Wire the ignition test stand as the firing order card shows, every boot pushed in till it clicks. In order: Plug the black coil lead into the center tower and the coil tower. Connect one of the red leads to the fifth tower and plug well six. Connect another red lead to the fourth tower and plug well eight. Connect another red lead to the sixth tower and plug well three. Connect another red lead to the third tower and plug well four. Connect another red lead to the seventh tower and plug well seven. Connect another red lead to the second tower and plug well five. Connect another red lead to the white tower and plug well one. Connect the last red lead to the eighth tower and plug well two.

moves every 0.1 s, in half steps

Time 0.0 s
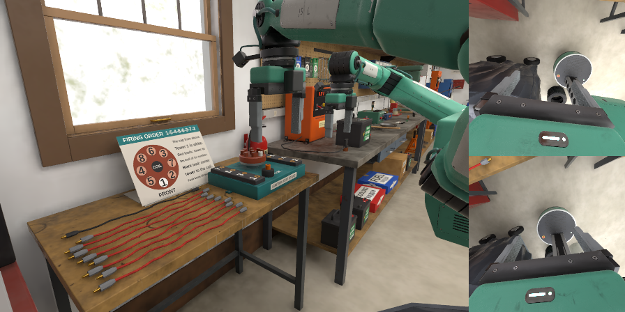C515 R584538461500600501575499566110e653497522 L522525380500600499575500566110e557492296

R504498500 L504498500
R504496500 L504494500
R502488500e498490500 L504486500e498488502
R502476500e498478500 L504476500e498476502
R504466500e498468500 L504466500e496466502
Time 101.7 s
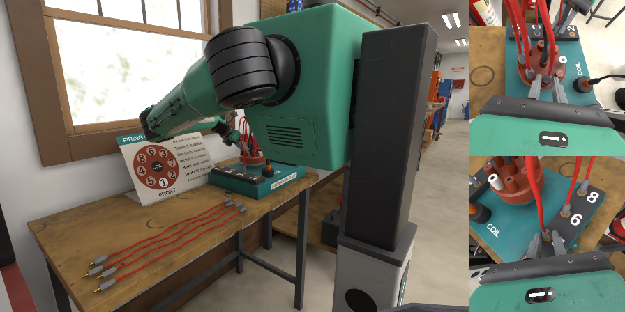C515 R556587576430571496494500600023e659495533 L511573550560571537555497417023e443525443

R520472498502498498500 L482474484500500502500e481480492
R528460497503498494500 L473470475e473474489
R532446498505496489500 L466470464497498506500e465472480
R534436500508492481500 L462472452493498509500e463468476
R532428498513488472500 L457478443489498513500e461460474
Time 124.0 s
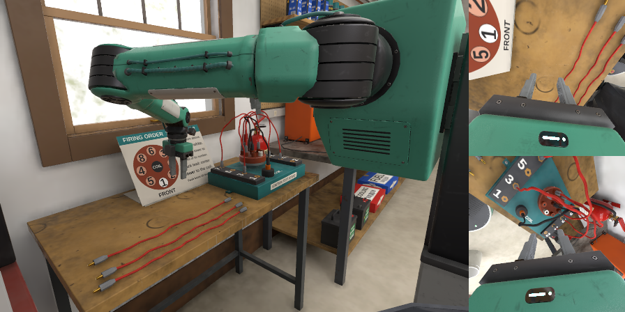C515 R520524528512591539464467587044e599455537 L445579472493600499581505442044e444491385

R445544428504472465500e368512455 L446500394472504519500e490478465
R450560433504474467500e376528454 L445506390472504519500e492484465
R455576439505476469500e384544453 L445510390472504519500e492488465
R459590444503478473500e392556452 L445512392472504519500e492494465
R462598448503482475500e402566451 L448516395474504517500e494498466
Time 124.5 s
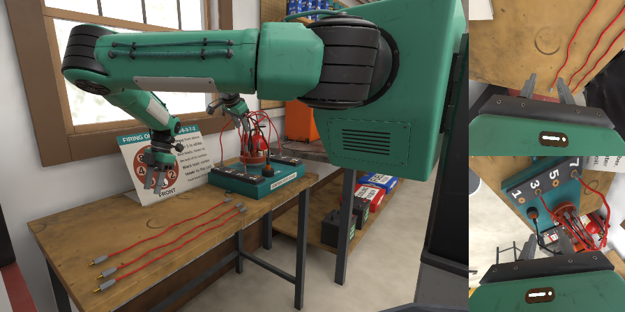C515 R506542511530583548436480574044e567463524 L430581442475594475578504437044e441487373

R464602452504484479500e409572448 L450520397476504515500e494500466
R466604454502484482500e417578445 L452520399478504515500e493516459
R469604455502484482500e425584442 L452518401480504516500e494528450
R469606455502484482500e430590436 L452520401480504514500e494536446
R471604459502486484500e440590434 L455522407481504514500e497538452
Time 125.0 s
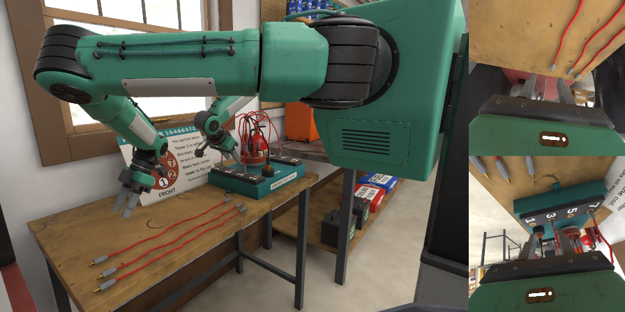C515 R495571498538575554423493564044e545484509 L416587415461583459574502433044e439491359

R474600465500488486500 L460528418483502512500
R479588472501490490500 L470530435485502510500e501540476
R486576481501492494500 L479532454489502507500e502540482
R493558489502494496500 L488532469494502505500e502532496
R499540494 L496526486
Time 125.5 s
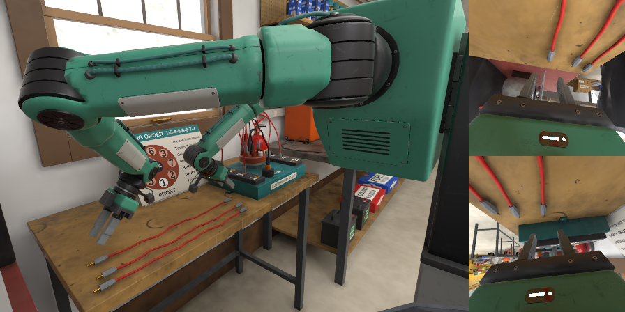C515 R490593492541570558418500557044e536504495 L408595400455574451573500432044e439499351

R502522498e501536494 L500518496498500502500
R502512500e506530501 L502510500
R502506502e504518500
Re502510498
hold
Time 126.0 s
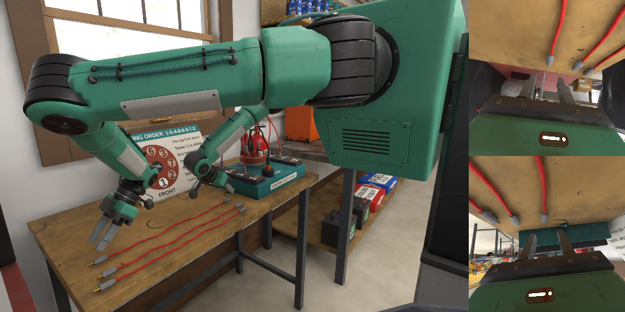C515 R489598491541570559418500557044e536509495 L407599399454573450573500432044e439501352

hold
L502498500
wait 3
R504498500 L504498502
R506498501 L506498503
R506498503
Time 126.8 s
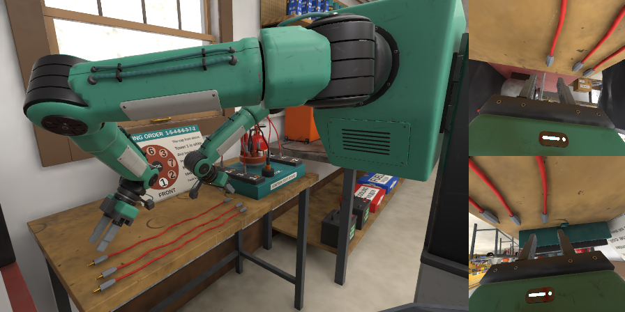C515 R490598491541570559418500557044e537509495 L407599399454573451573500432044e439501353

hold
hold
hold
R502508500498500502483 L502506500500498502479
R502518502 L504518500498498502500
R502526504496500502500 L504526502496498502500
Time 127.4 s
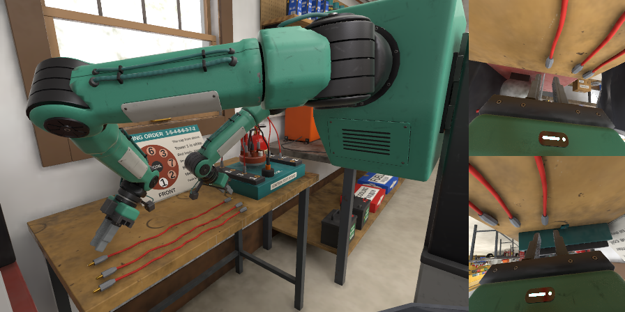C515 R489600492540571558418500557027e537510495 L407601399454573450574500432023e439503354

R504528502 L502528502496498504500
R504528500 L504526500
R504524500 L504524500498500502500
R504518500 L502518498
R502512500 L502512500
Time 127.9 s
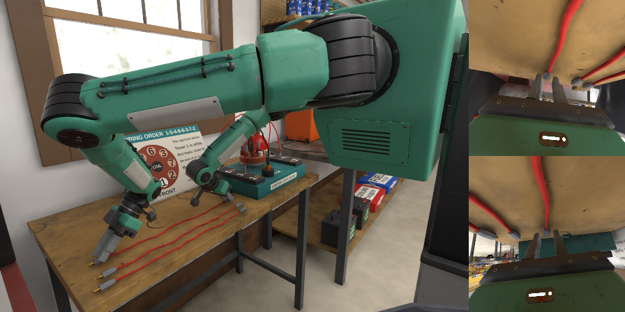C515 R490607492540572557418500557027e537516494 L407608399452571448574500433023e440508358

L504504502
hold
hold
R504498500498500502473 L502496500500500500477
hold
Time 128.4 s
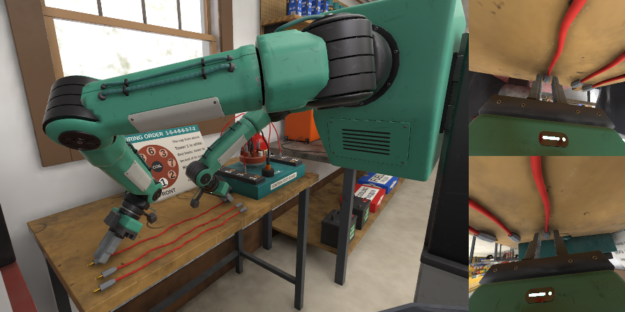C515 R489608492539572557418500557019e538516494 L408609399452571448574500433015e440508358

R502498502500500500500
hold
R504498500
R504492500 L502490500
R504484500 L502484500
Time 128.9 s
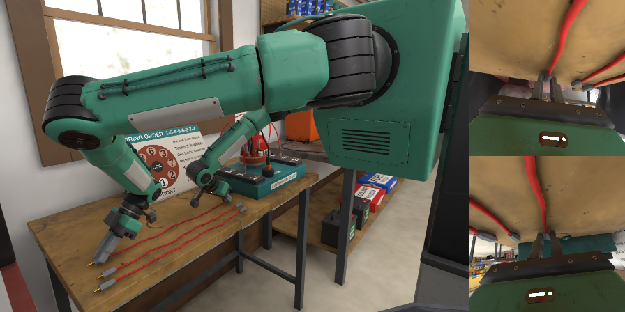C515 R489608492539572557418500557015e538516494 L407609399452571448574500433014e440508358

R502478500 L504478500
R502476500e496482500 L504476500
R504482502 L502482500
hold
hold
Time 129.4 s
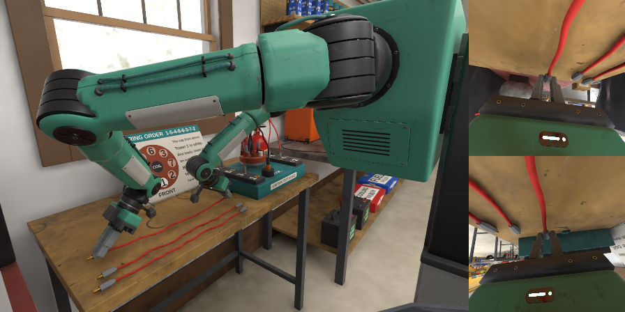C515 R490603492539572557418500557015e537512495 L407605399452571448574500433014e440506356

hold
R502498500
R502494500 L504492500
R502476498 L506474501
R500454496 L507452505e497474494
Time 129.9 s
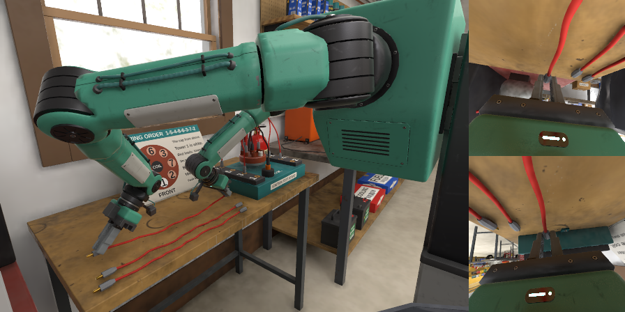C515 R489602492539572557418500557015e537511496 L408603399452571448574500433014e440505356

R502434498498502504500 L514436513504500498500e497466492
R504424502495504509500 L521428524506498495500e497462492
R509416509492508515500 L531422539513498490500e497464494
R516414516488512519500 L540422554519496486500
R521412526483516528500 L550424571526496483500
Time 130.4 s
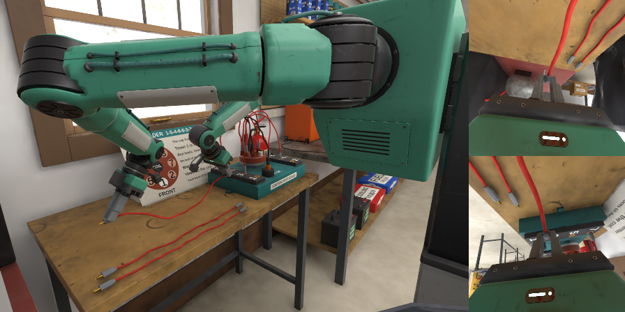C515 R490581493534579551421495561015e543495507 L414584408458579454575501434015e439495352

R528418531480518535500 L560432582532494478500
R532420537478520539500e593442590 L565436589535494476500e503480506
R532420537479520541500e604446585 L567438595537494474500e501482512
R530420537477520541500e612460578 L569438597537494474500e501488512
R530420537476522539500 L569438597537494476500e500494518
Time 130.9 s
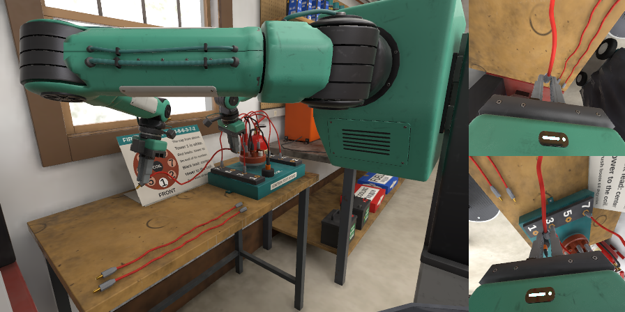C515 R498560502509595530437482576015e570480531 L430567432480596481579505439014e439489353

R530418537476522539500 L570440599537494476500e501496522
R530416537479520541500 L570440601535496476500
R531416539479520541500 L570440601535496476500
R531416541478520539500e619496533 L570440601535494476500
R531420543478520537500e620498525 L570442599533494476500
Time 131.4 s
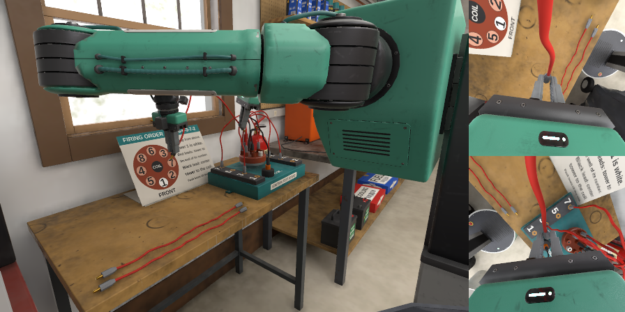C515 R506535514473596509463481591015e604476544 L451549462504599516584505446014e439489359

R533422544478518539500e621506516 L568442599534496478500
R540432550480518537500 L566444599534496478500
R547440559482518534500 L566444597532494478500
R554456566482516532500 L565450593530494480500e506516550
R559468572483514528500 L563450593530496480500e508514553
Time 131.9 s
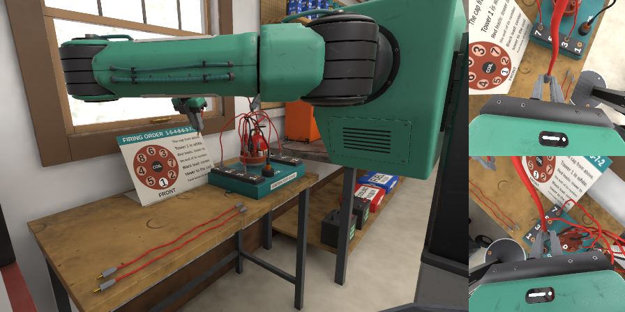C515 R519519530444583500484489598015e638481545 L468535488521588543587503451015e440491371

R561486574487512526500 L561454592528496481500e510514555
R559504572488512521500 L560464588526496483500
R545518561490510517500 L556480584524496485500
R532530547494506515500 L551502579521496488500e519528560
R516546532495504511500 L546532571515498490500e521532556
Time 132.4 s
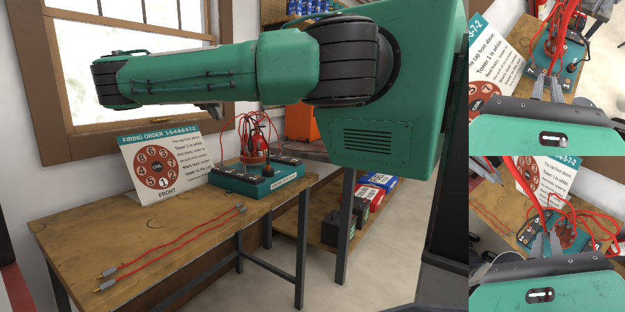C515 R531523547430572498493497600015e661489539 L484530512531573561589500454014e444496386

R504554520497504506500 L542558564509498495500e524546556
R491562505 L534586550506498497500e526554553
R484568498 L527604541e527558545
R481572494 L520612532e529564539
R479572494 L517612526e530562537
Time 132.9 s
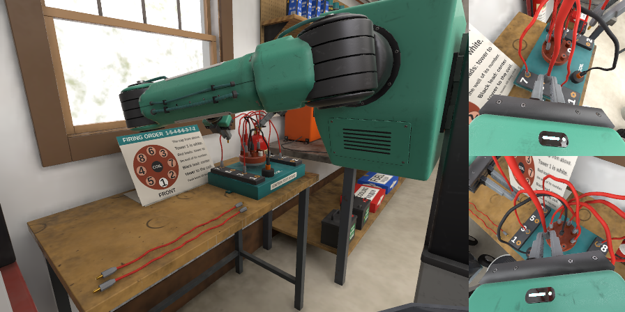C515 R528542549429570498495498600015e660493540 L492555525533570563589499455014e451509399

R479572492 L515606522e530556531
R477568493 L512596519e529552527
R477560495 L510580517e529546525
R479548494 L510560515e527538523
R485536496 L507542511e522526520
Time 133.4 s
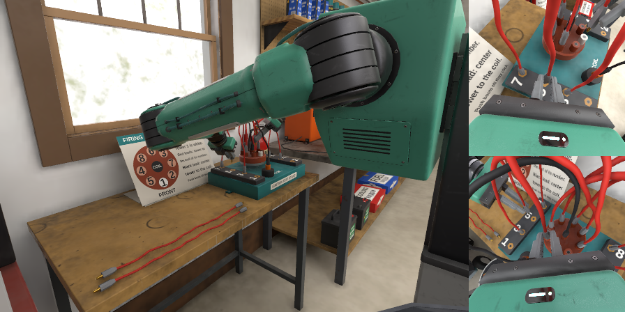C515 R522557548429570498495498600015e652498542 L495576531532570563589499455014e458522405

R489524495 L507526507
R493512495 L504514502
R495506494 L504506500
R498500496
hold
hold
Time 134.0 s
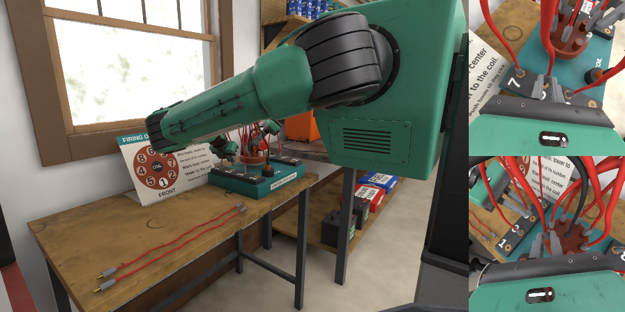C515 R520562548429570498495498600015e649500543 L496580532532570563589500455014e460524407

hold
R500498496
R497498494 L500498496
R497498492 L497498494
hold
R500498496
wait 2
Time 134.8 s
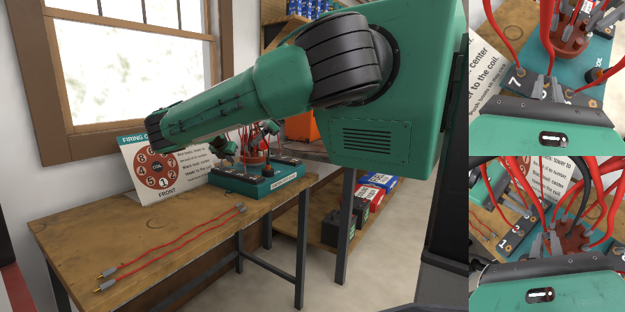C515 R520562548429570498495498600015e649500543 L495580532532570563589500455014e460524407

R500502498 L504504498
R500506498 L504508498
R500506498 L504510498
R500504496 L502506496
R502502496 L502502496
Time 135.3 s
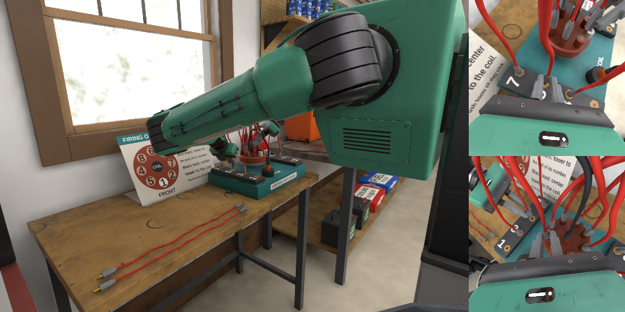C515 R519563548429570498495498600015e649500543 L496583532532570563589499455014e461526407

R502500496
L500498496
hold
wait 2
R500504496 L500504498
R502510496 L500510498
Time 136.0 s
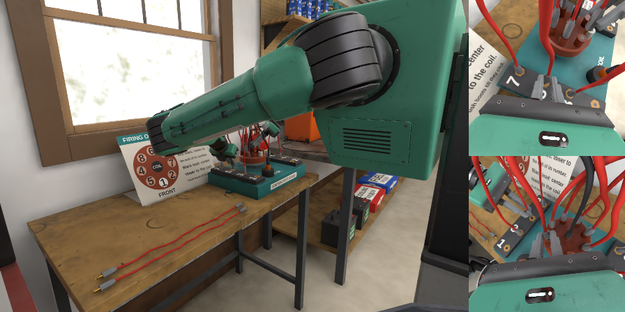C515 R520564548429570498495498600015e648501543 L496583532532570563589500455014e461526407

R502512498 L500512498
R500512498 L500512498
R500514496 L500514496
R500518496e488500503 L502518496
R500528496 L500528496
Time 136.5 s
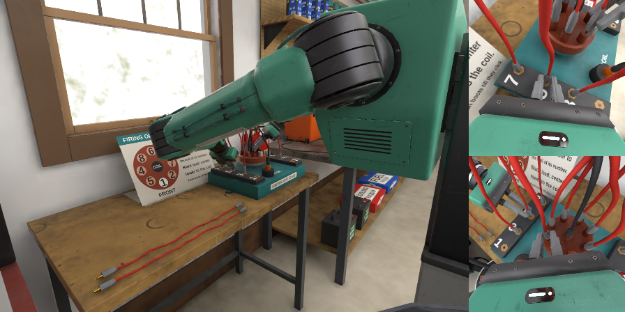C515 R520568548428570498495498600015e648501543 L496587532532570564589500455014e462529407

R500532496 L500532498
R502528498 L500530498
R500522498 L500524498
R500506498 L500508498
R500496498 L500498498e499486508
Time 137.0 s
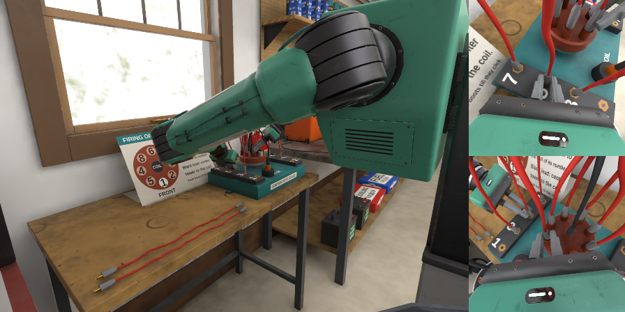C515 R520570548427569498495497600015e647502543 L495589532532569565589500455014e463531407

hold
R500500496 L500500498
hold
hold
R500500498500500500510 L500502498500500500510
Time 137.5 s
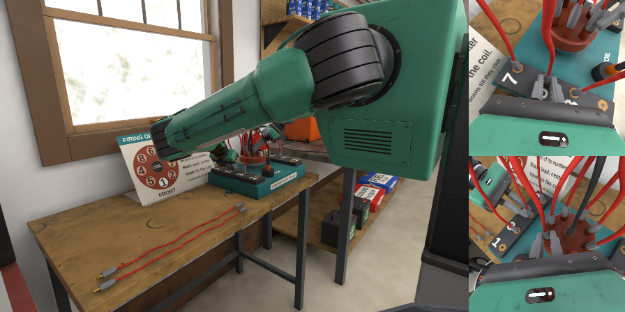C515 R520570548429570498495498600015e647502544 L495589532532570564589499455014e463529407

R500500498500500500508 L500502498500500500509
hold
hold
R506492495 L501490492
R513484494 L496482484
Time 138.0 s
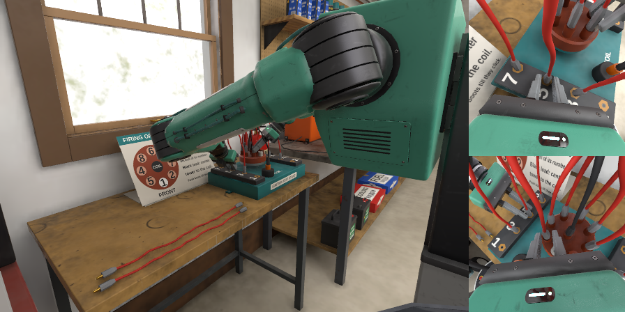C515 R520570548429570498495498600023e648502543 L495589532532570564589499455023e463529407

R522470496502498498500 L489474475498500502500
R528458499503498494500 L484470466496502502500
R532446498507494489500 L481470454494502505500
R536434498510490483500 L473472443491502509500
R534424500513488474500 L468478435485504512500e468458467
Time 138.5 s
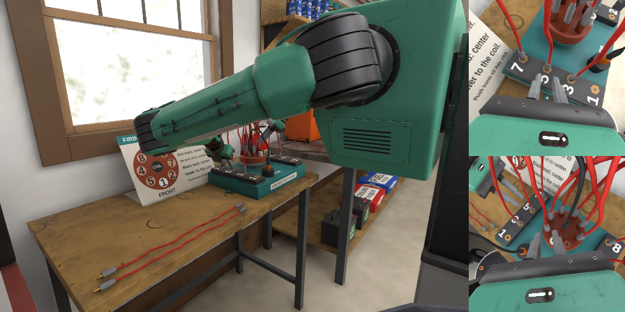C515 R527560548433574498491495599023e655497542 L491583524531573561589501454023e455523400

R532418502518484466500 L466486431481506514500e473458475
R530414501522480461500 L463492426478506517500e474458471
R528412501523480457500 L463496424476506517500e479462476
R521418494523480457521 L461496420476506519521e481462478
R512424483523480457500 L458496414474508521500e481456474
